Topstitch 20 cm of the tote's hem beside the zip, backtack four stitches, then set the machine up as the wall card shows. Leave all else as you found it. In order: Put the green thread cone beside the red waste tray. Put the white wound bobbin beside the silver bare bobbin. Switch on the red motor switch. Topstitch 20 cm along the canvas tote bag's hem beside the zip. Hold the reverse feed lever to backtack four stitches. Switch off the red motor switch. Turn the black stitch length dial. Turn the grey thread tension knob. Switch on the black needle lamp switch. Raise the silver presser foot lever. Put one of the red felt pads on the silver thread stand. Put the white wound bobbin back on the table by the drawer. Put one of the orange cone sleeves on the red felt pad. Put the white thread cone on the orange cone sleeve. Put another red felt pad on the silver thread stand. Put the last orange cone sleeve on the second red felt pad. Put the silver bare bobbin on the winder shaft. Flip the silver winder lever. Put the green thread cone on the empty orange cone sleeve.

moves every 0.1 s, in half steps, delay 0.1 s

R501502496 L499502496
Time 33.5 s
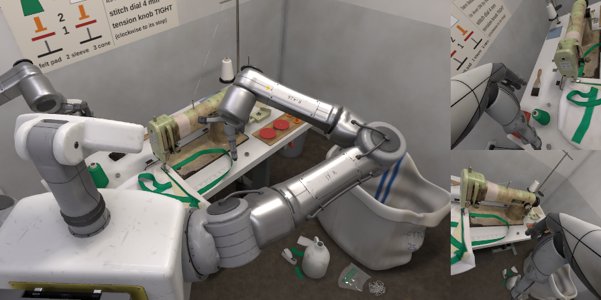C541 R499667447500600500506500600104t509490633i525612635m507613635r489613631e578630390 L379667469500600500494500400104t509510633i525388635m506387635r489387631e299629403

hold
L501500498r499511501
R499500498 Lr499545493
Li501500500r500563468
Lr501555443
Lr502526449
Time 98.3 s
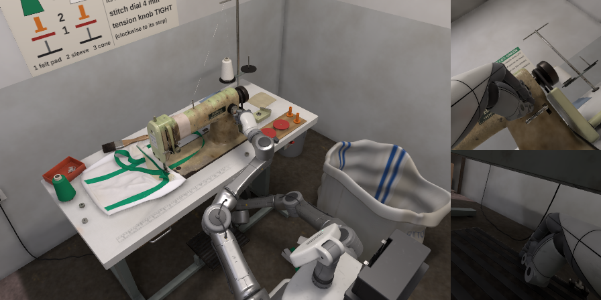C541 R460911548445584495425454547000t523548586i519552634m507547580r489544571e575833521 L507723555456550575517586452000t518454634i526444636m506447635r489456566e481753439

Ri501494498
Ri500496499 L497498497
hold
hold
Ri500497499
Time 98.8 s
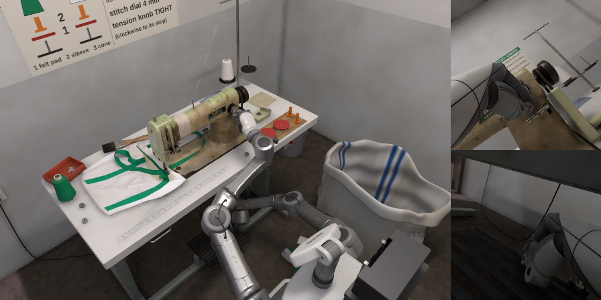C541 R460911548445584495425454547000t523548586i519551634m507547580r489544571e574833521 L506723554456550575517586453000t518454634i526444636m506447635r489456566e481753439

hold
L498506499
L498518501
Ri500497499 L495526503
L495528503t501497499m500501499
L494530505t501497499i499504499m500502499r500499498
L494532505
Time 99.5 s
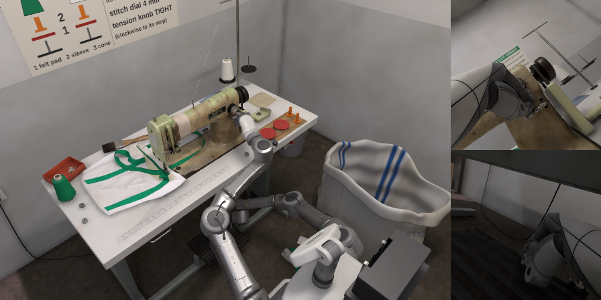C541 R460911548445584495425454547000t523548586i519551634m507547580r489544571e574833521 L506727555456549575517587453000t518452633i526443636m506446635r489456566e480756440

L494530505r500499498
Ri500497499 L494528505t500499499r500499498e493512502
R502528499 L496522505
R502566499 Lt500501500i499505498
R505580497i500498499
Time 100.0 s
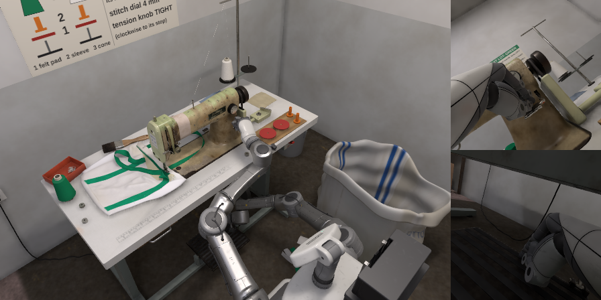C541 R460911548445583495425454547000t523548586i519551634m507547580r489544571e574833521 L505733555456549575517587453000t519449631i527441637m507446635r489454563e478759440

R506560495i500498499 Lt500501501i498506498m500506498
R506528495i500498499
R506500495i500498499
R505482497 L496510505t500501501i498507498
R505482497 Lt499500501
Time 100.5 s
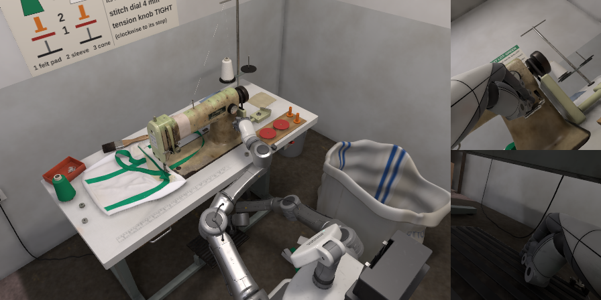C541 R460916548444583494425453547000t523548587i518552635m507547580r489544571e572836519 L505733555456549576516587453000t519448631i527441637m507446636r489454562e478759440

R503492497 Lt499500501
R502502499 Li498508497
L496504505t499501500
L497494503t499501500
L500484500t499500500
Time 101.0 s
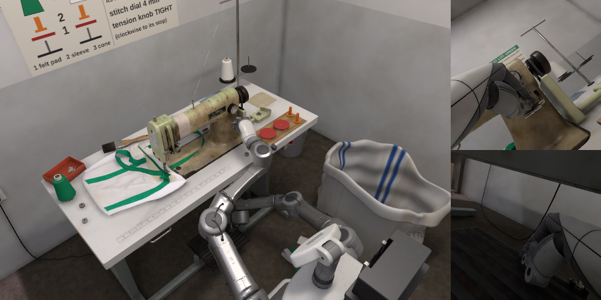C541 R460912548445584495425454547000t523548587i519551634m507547580r489544571e574833521 L505733555456549575516587453000t519448632i527441637m507446636r489454562e478759440

L501478498t499499500m499502498
L501478498t499499500m499501498
L501476498t499499500
L501474496t499499500
Ri500499499 L502474494t499499500
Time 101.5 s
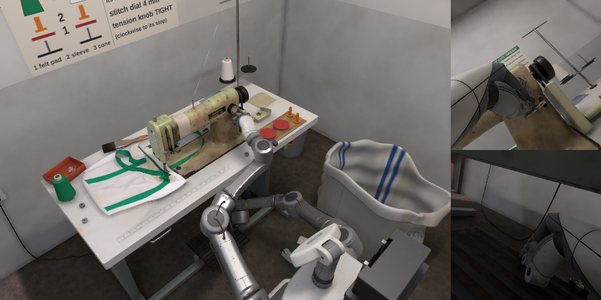C541 R460912548445584494425454547000t523548587i519551634m507547580r489544571e574833521 L506728555456550575517586453000t519449632i527442636m506447635r489454562e480755440

L502480494t499499500
Ri500500499 Lt500498499
Ri500501500 Lt499501500i498505498m500501499r500500501
Ri499501500 L501498498r500501502
Ri499502500 Li499504499
Ri499503500 Lt500501500i499504499m500500501r500501502
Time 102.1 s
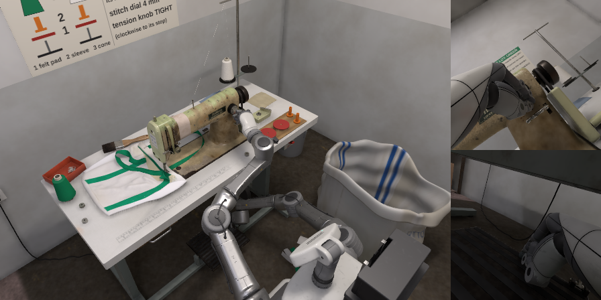C541 R460912548445584494425454547000t523548587i519551634m507547580r489544571e574833521 L506723555456550575517586452000t518451633i526442636m506447634r489455563e481753440

R504498499 L502496494t500502500i499503499m500499500
R509464496i499504501 L514490481t498510501i500495500m500491501r500501502e500488494
R520424497i499504501 L525482470499500502500t496525502i502479502m500480502r500501504
R544402507499502502500i499502501 L525478472499502512500t494534501i500472500m500470501r500501506
R570404516499502504500i500501500 L515484484498502522500t496527500i500475500m500478500
